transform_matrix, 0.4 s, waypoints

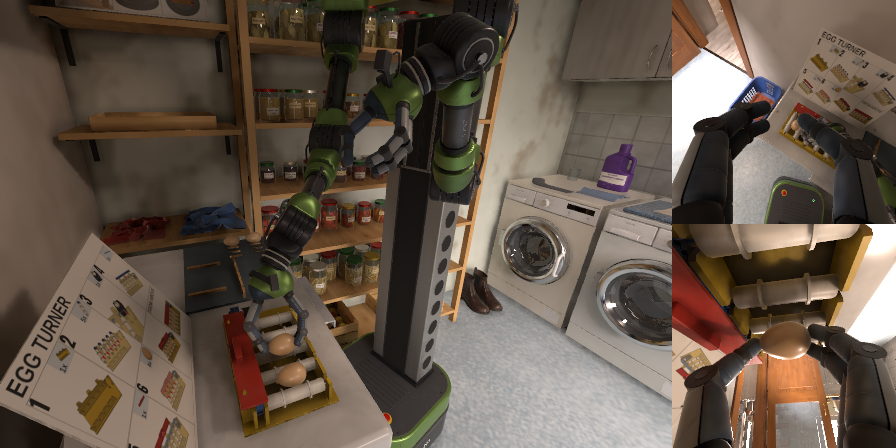R 614 184 931, 16 49 -86, -95 33 1, 48, tips 0 -33 145, 12 33 146, -12 30 147. L 531 301 1300, 69 12 -71, 18 -98 0, 29, tips 0 24 146, 12 -23 146, -12 -23 147. Base. Camera 879 625 1388, -63 -68 -37, -74 67 2
right matrix: -0.284 -0.945 0.162 0.614 -0.807 0.327 0.491 0.184 -0.517 0.009 -0.856 0.931; gripper: 0.048; thumb: 0.000 -0.033 0.145; index: 0.012 0.033 0.146; middle: -0.012 0.030 0.147
left matrix: 0.701 0.175 0.691 0.531 0.126 -0.985 0.122 0.301 0.702 0.001 -0.712 1.300; gripper: 0.029; thumb: 0.000 0.024 0.146; index: 0.012 -0.023 0.146; middle: -0.012 -0.023 0.147
base: 0.000 0.000 0.000

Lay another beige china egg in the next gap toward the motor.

right matrix: -0.284 -0.945 0.162 0.612 -0.807 0.327 0.491 0.182 -0.517 0.009 -0.856 0.929; gripper: 0.033; thumb: 0.000 -0.026 0.144; index: 0.012 0.025 0.145; middle: -0.012 0.023 0.145
left matrix: 0.701 0.175 0.691 0.531 0.125 -0.985 0.123 0.301 0.702 0.000 -0.712 1.300; thumb: 0.000 0.023 0.146; middle: -0.012 -0.022 0.146
